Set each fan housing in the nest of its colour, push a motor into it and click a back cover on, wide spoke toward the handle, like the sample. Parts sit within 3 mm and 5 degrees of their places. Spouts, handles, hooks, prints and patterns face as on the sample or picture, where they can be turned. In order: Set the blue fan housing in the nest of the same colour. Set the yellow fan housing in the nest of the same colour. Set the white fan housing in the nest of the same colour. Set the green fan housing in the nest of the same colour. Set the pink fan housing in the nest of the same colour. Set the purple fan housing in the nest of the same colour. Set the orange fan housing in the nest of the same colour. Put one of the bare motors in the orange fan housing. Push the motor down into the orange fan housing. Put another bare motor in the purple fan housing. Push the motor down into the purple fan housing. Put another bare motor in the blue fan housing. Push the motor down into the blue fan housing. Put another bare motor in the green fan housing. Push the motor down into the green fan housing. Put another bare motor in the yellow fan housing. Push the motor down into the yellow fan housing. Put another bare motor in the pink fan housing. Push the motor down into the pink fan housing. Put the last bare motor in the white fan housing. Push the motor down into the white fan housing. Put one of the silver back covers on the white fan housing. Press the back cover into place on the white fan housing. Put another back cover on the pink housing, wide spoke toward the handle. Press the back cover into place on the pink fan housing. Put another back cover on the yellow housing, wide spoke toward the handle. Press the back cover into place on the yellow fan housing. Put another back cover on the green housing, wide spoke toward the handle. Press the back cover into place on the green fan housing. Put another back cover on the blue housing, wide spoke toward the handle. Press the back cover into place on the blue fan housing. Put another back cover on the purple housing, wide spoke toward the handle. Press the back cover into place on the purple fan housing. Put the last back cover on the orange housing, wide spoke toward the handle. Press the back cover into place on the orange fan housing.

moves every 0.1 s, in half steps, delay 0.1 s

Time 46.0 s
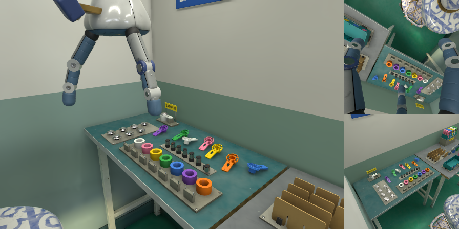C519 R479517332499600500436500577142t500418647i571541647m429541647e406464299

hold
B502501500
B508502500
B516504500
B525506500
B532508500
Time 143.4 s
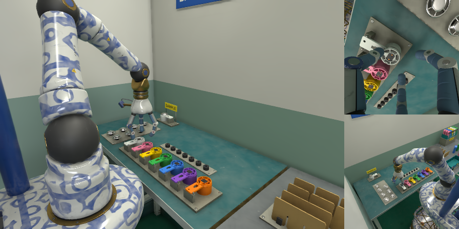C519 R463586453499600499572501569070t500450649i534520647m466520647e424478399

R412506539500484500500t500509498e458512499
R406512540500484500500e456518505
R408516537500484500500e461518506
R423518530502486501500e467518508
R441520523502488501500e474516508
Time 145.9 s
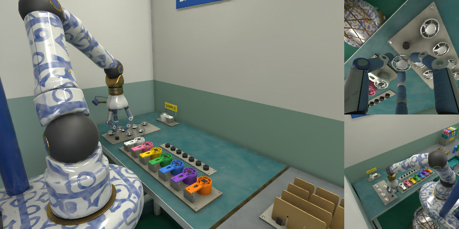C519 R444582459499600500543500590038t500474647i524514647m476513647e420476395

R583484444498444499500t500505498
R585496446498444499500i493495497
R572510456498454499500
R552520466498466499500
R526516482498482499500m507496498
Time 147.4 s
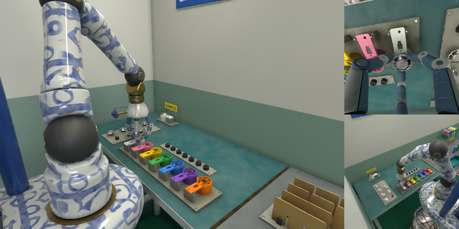C519 R464589446500600500499500600038t500474647i524513647m477513647e432473394

hold
hold
R500502500500504500500t500503499i496498499m503498499
R500502500500508500500t500501500i499500500m501500500
Rt500499500i501500500m499501500
Rt500498500i502501500m499501500
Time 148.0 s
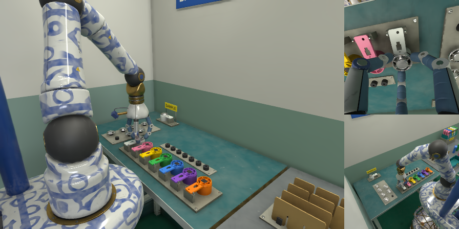C519 R464590446500600500502500600040t500473647i525514647m476514647e431473394

Rt500498500i502501500m498501500
R500498500t500497500i502501500m497501500
R500486500t500492500i507504500m493504500
R497476498t500489500i509505500m491505500
R484476488500496500500e496490472
R470484480499492502500e494488468
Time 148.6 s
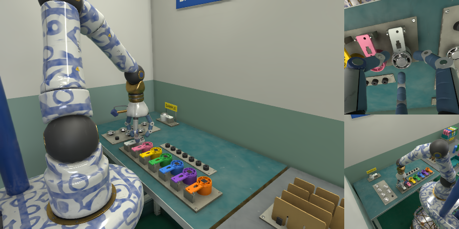C519 R463587446500600500502500600059t500462647i533519647m468518647e431471391

R462494477499488502500
R463500476499488502500
R476502485
hold
hold
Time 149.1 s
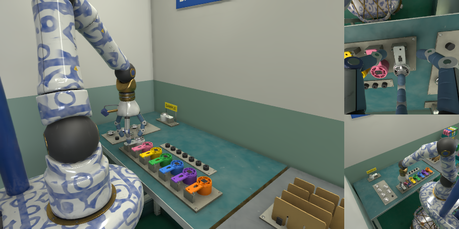C519 R455585441499600500494500600065t500460647i535520647m465520647e431469385

hold
R500512500
R500524500
R498528499m499501500
R498532496
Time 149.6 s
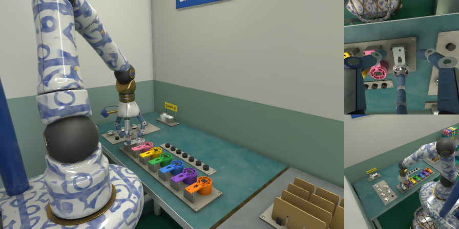C519 R456587441500600501495499600063t500460647i535520647m467518644e430470386

R498530496m498502504
Rm498503506
Rm497504507
Rm496504508
R495520494
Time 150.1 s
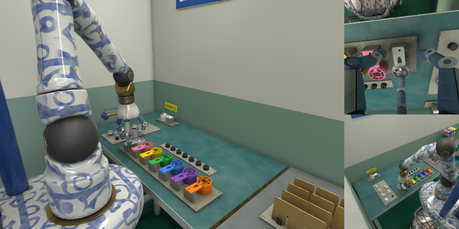C519 R456588441502600503495497600063t500460647i535520647m467518642e430470386

R495502494m495505509
R493484500492498507500m495506509
R475486527492486507500m495505506
R455494554495474506500m497503502
R442500572498468503500m502498497e466524547
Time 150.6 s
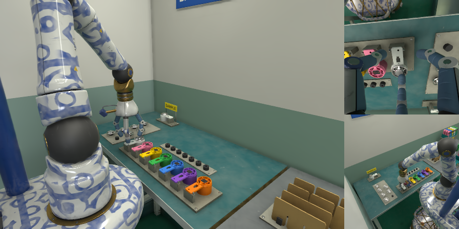C519 R452585445500600500488500599068t500460647i535520647m461524651e429471388

R440504575499466502500m504497496
R437508575500464500500m503497496
R437510575502464501500
R437512575502464501500
R440512575502466501500e474540545
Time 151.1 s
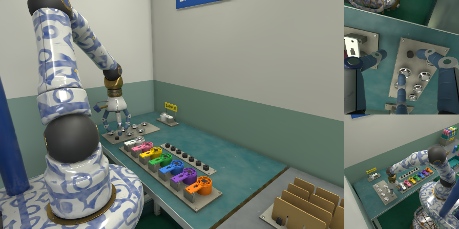C519 R436587464500600499457501591065t500460647i535520647m465520647e421480401

R448514564502472501500
R460516548502478501500
R478512526502486501500
R493504510
hold
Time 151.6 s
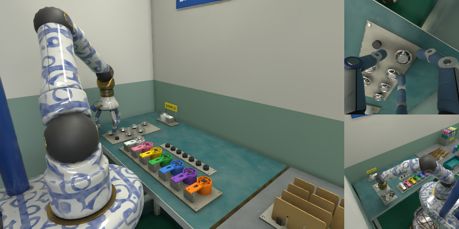C519 R425591477500600498440501580065t500460647i535520647m465520647e417487408

hold
hold
hold
R501520498t500506500i495497500m505497500
R501538498
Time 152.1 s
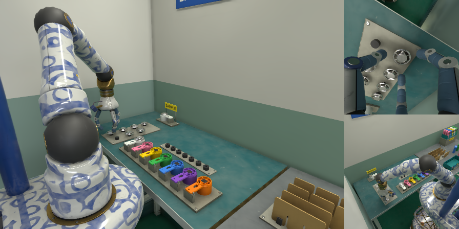C519 R425592476499600499440500580063t500461647i534519647m466519647e417487409

R500532500t500506500i495497500
R498514499t500506500i495497500m505497500
Rt500506500i495497500m505498500
Rt500506500i495497500m505497500
Rt500506500i495497500m505497500
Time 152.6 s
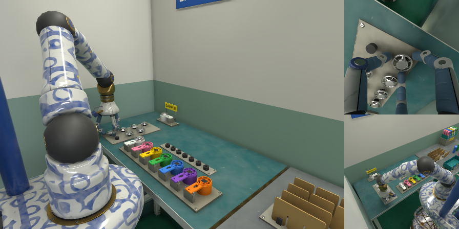C519 R425596476499600499440500580044t500471647i526515647m474515647e417488410

Rt500506500i495497500m504497500
R500498500t500503500i495497500m505497500
R500492500t500503498i495497498m504498498
R501472498t500505497i492496496m507496496
R506452495m507496497
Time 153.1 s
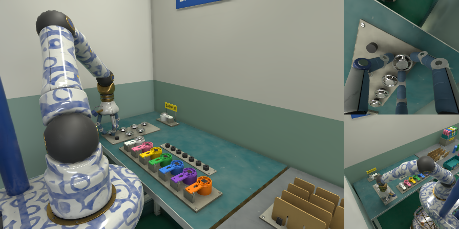C519 R425594476499600499440500580038t500474646i524513647m476514647e417487409

R528444476502506501500i493497497
R553446455500512500500e521456451
R572458436500514500500e526454447
R578472428500516500500
R583482424498518499500
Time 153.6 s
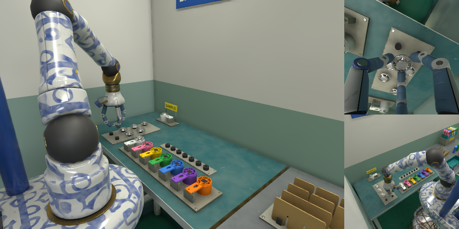C519 R439582464499600501448499585037t500475646i523514647m476514647e424476397

R586488424498518499500
R586492424498518499500
R586496424498518499500
R586502424498518499500e532484466
R583508427498516499500
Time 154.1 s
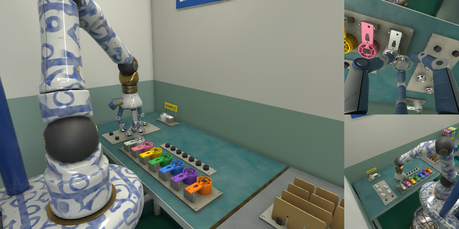C519 R462580445499600501463499593037t500475646i523514647m476514647e435469385

R569514436498514499500
R554518450498512499500
R530512472
hold
hold
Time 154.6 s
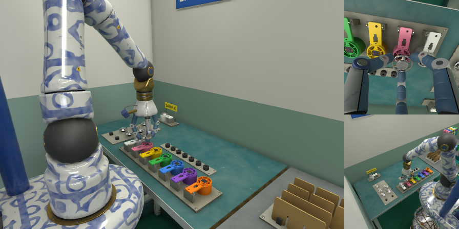C519 R473583434499600500470499595037t500475646i523514647m476514647e440468383

R500500500i494496498m507497498
R500502500
R500514500
R502524501500498500500
R503526500
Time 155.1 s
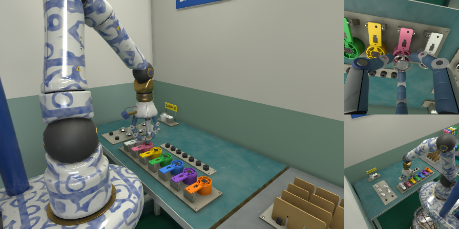C519 R473586434499600500470500595038t500475646i524513647m476514647e439468385

R501522498
R500514500
R500508500
R500504500
hold
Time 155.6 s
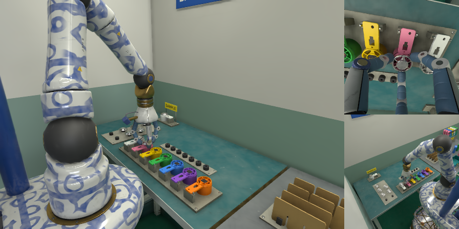C519 R473590434499600500469500595038t500475646i524513647m476514647e439470388

hold
hold
R500500500500502500500t500502500i497498499m503498499
R500502500500504500500t500500499i499500500m501500500
Rt500499500i501501500m499501500
R500500500500502500500t500499500i501501500m498501500
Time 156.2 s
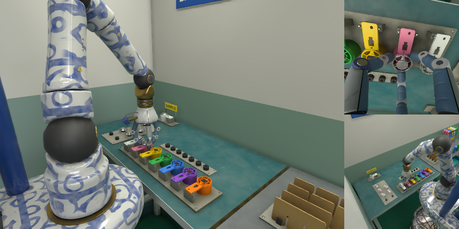C519 R473590434499600500471500596040t500473646i525514647m476514647e439470388

Rt500498500i502501500m498501500
R500498500t500497500i502501500m498501500
R500486500t500491500i507504500m493504500
R497476498t500489500i509505500m491505500
R485476487500502500500t500491500
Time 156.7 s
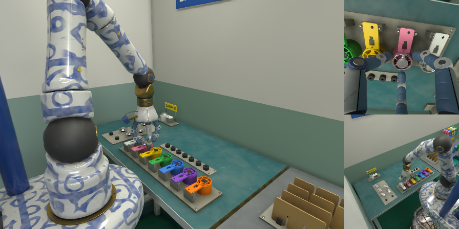C519 R473587434499600500471500596055t500465646i531517647m469518647e439469386

R476484475
R468494469497504500500
R469500472
R480502483
R493500492
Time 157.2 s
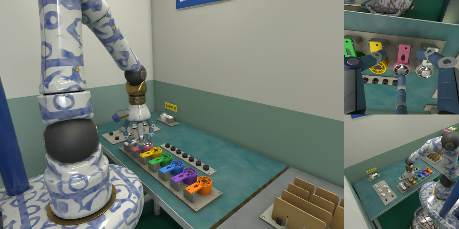C519 R466585428499600499474500596064t500460646i535520647m465520647e440466377

hold
hold
R500512500
R500524500e484508528
R500528497500502500500
R498532496
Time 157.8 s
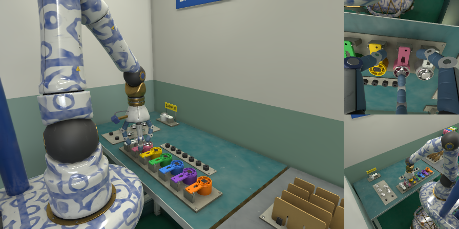C519 R467587428500600501474499597063t500460646i535520647m467519644e439466379

R496530495m498501504
Rm497502506
Rm496503508
Rm495503508
R496518492m494504509
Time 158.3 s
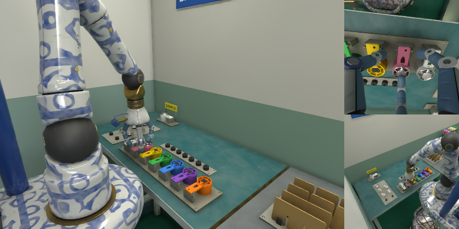C519 R467588429502600503475497597062t500460646i535520647m468518641e439466378

R496496492m494504509
R493476500490496507500m493505509
R477478538492480507500m493505506
R462486579495462504500m498502501
R453496597496454502500m503498497
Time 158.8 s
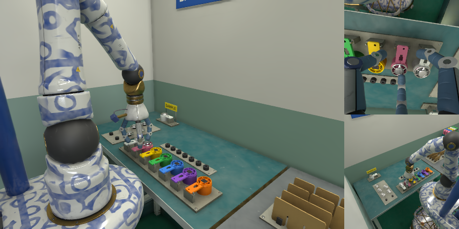C519 R464584433500600500465500594068t500460646i535520647m460523651e437467381

R452500599499452502500m504497496e463530570
R452502599502452501500e466532567
R450504602502450501500m501499498e473536564
R453510602502450501500e480540565
R453514602502452501500e484544565
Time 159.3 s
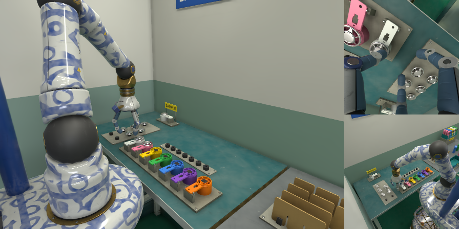C519 R451585459499600498428501570065t500460646i535520647m465520647e429477400

R453514602503452500500e487546565
R455516598504454501500e489550562
R460520585503460502500
R469520566503468500500
R482512539503482500500
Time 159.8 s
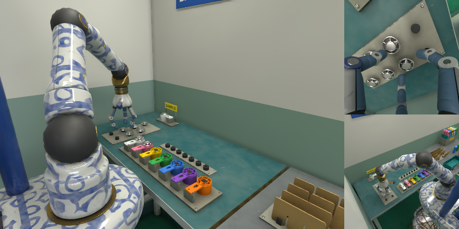C519 R439590483499600498407500537065t500460646i535520647m465520646e426490415

hold
hold
hold
R500518500503502500500t500502500i497499499m502499500
R500534500503504500500t500505500i495498499m504498500
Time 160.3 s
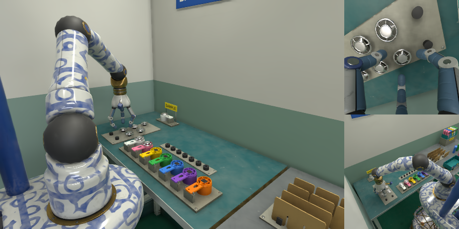C519 R437591487499600499405500532064t500460646i535520647m465520646e426491416

R500530500502504501500i495498500
R500512500t500505500i496498500m504498500
Rt500504500i496498500m504498500
Rt500504500i496498500m504498500
R500500500t500504500i496498500m504498500
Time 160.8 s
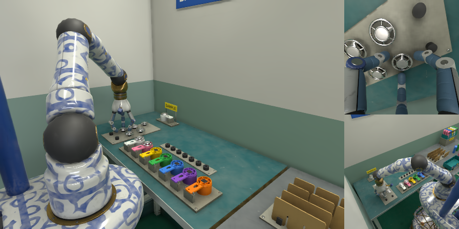C519 R437596487499600500406499534051t500467646i529517646m471517646e426492417

Rt500504500i496498500m504498500
R500498500t500504500i496498500m504497500
R501492498t500504500i496497500m504497500
R501474498t500504500i496497500m504498500
R504458495500502500500t500499500i501500500m504498500
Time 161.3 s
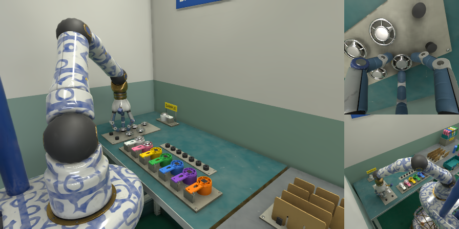C519 R437595487499600500406499534040t500473647i524514647m476514647e426491417

R517450473500512500500t500503499i496497498m504498499
R534450450500524500500t500505498i493495497m506496497e504456454
R548460431500532500500t500504498i495497498m503498498e508452449
R554472423498536499500t500504498i495497498e513454448
R558480418497538500500t500505499i494497498m504498499e518460449
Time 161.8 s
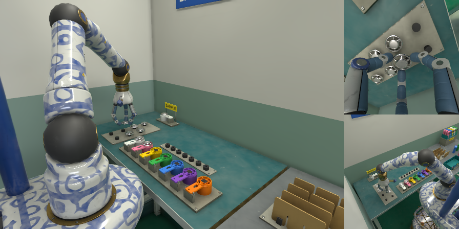C519 R445583476499600501414499550038t500473646i524514646m477513646e429480405

R559486417497538500500t500505499m505497498
R560490418498540499500i494496498
R560492418498540499500
R559496417499540502500
R559498417497540500500
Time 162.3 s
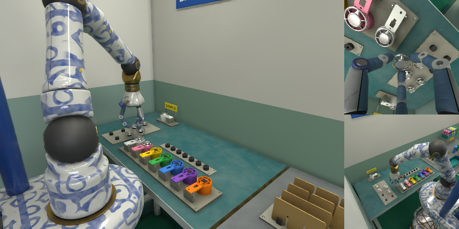C519 R461580454499600501436499577038t500473646i523514646m477513646e435471391

R559500417498540499500e519480457
R559502417498540499500e519482457
R559504417497540500500e522486459
R559508419497538500500e523488465
R548512431498532499500e517492477
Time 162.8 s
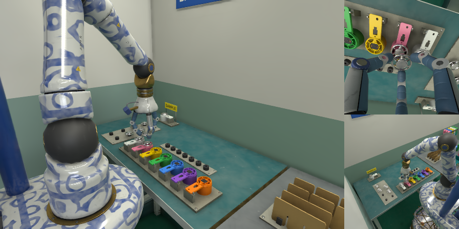C519 R476581432498600501468499595038t500473646i523514646m477513646e442467379

R536516447498526499500
R520512473498514499500
R509504492t500504499i495496499m504497499
Rt500503499i496496499m503498499
hold
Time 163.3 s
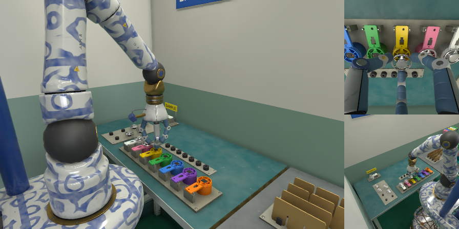C519 R483583423499600501483499599038t500473646i523514647m477513646e443466378

R500502500
R498512499502496497500i496497498
R498522499502492494500
R498524499501492496500
R500520500
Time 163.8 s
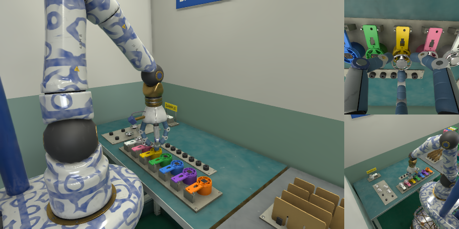C519 R483587423501600501480499598038t500473646i523514646m477513646e443467380

R500514500
R500508500
hold
R500500500
hold
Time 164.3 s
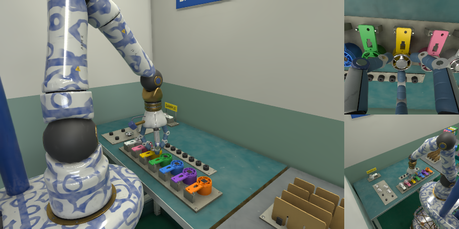C519 R483589423502600501479499598038t500473646i523514646m477513646e443467382

hold
R500500500501504498500t500502499i498498499m501499499
R500502500501506498500t500499500i499500500m501500500
Ri501500500m499501500
Rt500498500i502501500m498501500
Rt500498500i502501500m498501500
R500498500t500497500i503502500m497502500
R500486500t500492500i507504500m493504500
